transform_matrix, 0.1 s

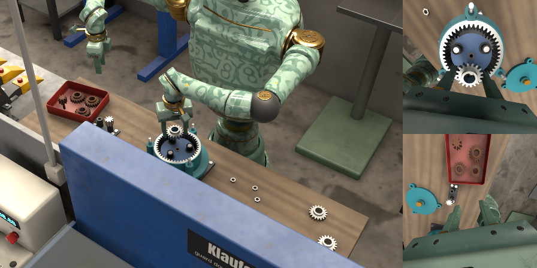R 333 -401 222, 0 1 -100, -88 -47 0, 42. L 407 -27 162, 0 2 -100, 71 -70 -1, 58. Base. Camera 1424 693 1404, -60 -37 -71, -54 84 3
right matrix: 0.467 -0.884 0.003 0.333 -0.884 -0.467 0.006 -0.401 -0.004 -0.005 -1.000 0.222; gripper: 0.042
left matrix: 0.701 0.714 0.002 0.407 0.713 -0.700 0.021 -0.027 0.016 -0.014 -1.000 0.162; gripper: 0.058
base: 0.000 0.000 0.000

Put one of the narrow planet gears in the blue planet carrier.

right matrix: 0.466 -0.885 0.003 0.333 -0.885 -0.466 0.006 -0.400 -0.004 -0.005 -1.000 0.222
left matrix: 0.711 0.703 0.001 0.408 0.703 -0.711 0.013 -0.035 0.010 -0.009 -1.000 0.159; gripper: 0.048
